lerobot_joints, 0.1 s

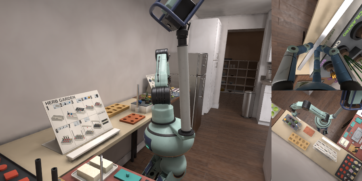R joints 117 44 93 26 49 -85, -225 -515 73, 19 -10 -98, 62 -76 20, 6, tips 0 -19 146, 4 5 145, -6 5 145. Torso joints 275. Base. Camera 411 1024 517, -25 -95 -19, -97 24 3
{"j1.pos": 117.2, "j2.pos": 44.1, "j3.pos": 93.1, "j4.pos": 26.0, "j5.pos": 49.2, "j6.pos": -84.9, "grip.pos": 4, "thumb_x.pos": 0.0, "thumb_y.pos": -18.8, "thumb_z.pos": 146.4, "index_x.pos": 3.8, "index_y.pos": 4.9, "index_z.pos": 145.5, "middle_x.pos": -6.2, "middle_y.pos": 4.8, "middle_z.pos": 144.9, "t1.pos": 274.8, "forward.pos": 0.0, "left.pos": 0.0, "turn_left.pos": 0.0}

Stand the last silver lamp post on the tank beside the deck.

{"j1.pos": 121.6, "j2.pos": 43.8, "j3.pos": 87.9, "j4.pos": 32.7, "j5.pos": 61.4, "j6.pos": -82.0, "grip.pos": 19, "thumb_x.pos": 0.0, "thumb_y.pos": 8.8, "thumb_z.pos": 130.0, "index_x.pos": -24.3, "index_y.pos": -13.8, "index_z.pos": 118.2, "middle_x.pos": 22.5, "middle_y.pos": -13.3, "middle_z.pos": 119.1, "t1.pos": 274.7, "forward.pos": -0.3, "left.pos": 0.0, "turn_left.pos": 0.0}
